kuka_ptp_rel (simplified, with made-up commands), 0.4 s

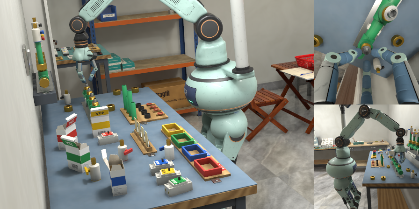R joints 14 39 87 2 50 -16, 551 -137 125, 1 0 -100, 100 1 1, 22, tips 0 -20 147, 16 10 147, -16 10 146. Torso joints 319. Base. Camera 714 1767 574, -24 -92 -30, -96 27 -8

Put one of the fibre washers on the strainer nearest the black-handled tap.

PTP_REL {A1 0.04, A2 -2.43, A3 -1.01, A4 -0.06, A5 3.46, A6 0.07}
GRIP(22.2)
